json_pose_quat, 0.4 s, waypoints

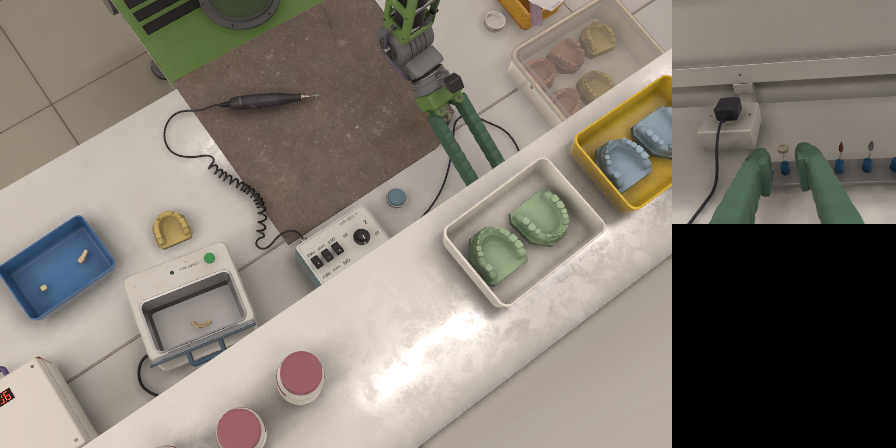R 821 65 57, 89 6 -46, 9 -99 4, 26. Camera 1013 -530 1356, -22 23 -95, 58 81 6
{"arm": {"position": [0.821, 0.065, 0.057], "rotation": [0.007, -0.852, -0.051, -0.521], "gripper": 0.026}}

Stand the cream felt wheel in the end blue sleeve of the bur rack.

{"arm": {"position": [0.771, 0.060, 0.105]}}
